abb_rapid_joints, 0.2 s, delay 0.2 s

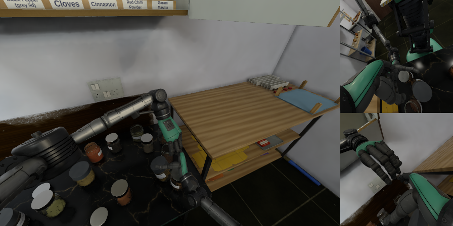R joints 7 19 -45 81 39 31 55, 468 31 887, 42 91 -1, 87 -40 30, 96, tips 15 -18 120, 21 112 121, 4 112 122, -13 113 118, -28 108 100. L joints 68 16 -68 70 90 -96 -91, 461 16 947, 13 10 -99, 78 61 16, 68, tips 15 -5 124, 21 -88 125, 4 -88 125, -13 -89 121, -27 -91 109. Torso joints 334. Base. Head 0 36. Camera 108 0 1404, 79 0 -62, 0 -100 0
T_ROB_R: MoveAbsJ [6.9,18.7,-45.4,80.8,38.8,30.9,54.8], vmax, fine, tool0;
T_ROB_R: g_MoveTo 96.0;
T_ROB_R: Set_thumb [14.9,-18.2,119.7];
T_ROB_R: Set_index [21.1,111.6,120.8];
T_ROB_R: Set_middle [4.2,112.0,122.3];
T_ROB_R: Set_ring [-12.7,112.9,118.2];
T_ROB_R: Set_little [-27.8,108.0,99.7];
T_ROB_L: MoveAbsJ [67.6,16.1,-68.2,70.2,90.2,-95.7,-91.2], vmax, fine, tool0;
T_ROB_L: g_MoveTo 67.6;
T_ROB_L: Set_thumb [15.1,-5.4,123.9];
T_ROB_L: Set_index [20.9,-88.2,125.5];
T_ROB_L: Set_middle [4.0,-87.9,125.5];
T_ROB_L: Set_ring [-12.5,-88.7,121.4];
T_ROB_L: Set_little [-27.4,-90.6,108.7];
Set_torso [334.3];
Set_base [0.0,0.0,0.0];
Set_head [-0.1,35.5];

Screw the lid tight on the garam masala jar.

T_ROB_R: MoveAbsJ [6.1,19.3,-44.7,82.4,39.3,29.4,54.3], vmax, fine, tool0;
T_ROB_R: Set_thumb [15.0,-19.2,119.2];
T_ROB_R: Set_index [21.2,112.7,120.2];
T_ROB_R: Set_middle [4.2,113.1,121.8];
T_ROB_R: Set_ring [-12.7,113.9,117.7];
T_ROB_R: Set_little [-28.5,110.6,97.7];
T_ROB_L: MoveAbsJ [67.5,16.8,-67.8,71.0,90.4,-95.4,-90.2], vmax, fine, tool0;
T_ROB_L: g_MoveTo 69.4;
T_ROB_L: Set_thumb [15.1,-3.8,124.4];
T_ROB_L: Set_index [20.9,-89.7,125.5];
T_ROB_L: Set_middle [4.0,-89.5,125.5];
T_ROB_L: Set_ring [-12.5,-90.3,121.4];
T_ROB_L: Set_little [-27.3,-92.1,108.2];
Set_base [0.0,-0.1,0.0];
